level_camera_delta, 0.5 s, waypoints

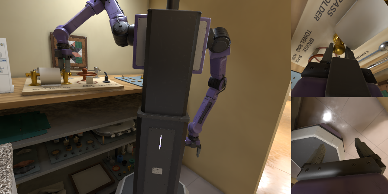R 370 662 942, 0 100 0, 100 0 -10, 94. L -491 123 946, 0 100 0, -92 0 38, 40. Base. Camera 1082, 2 27 96, 100 -7 0

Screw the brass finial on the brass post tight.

R500500500 L500500500500633500460 B500500500
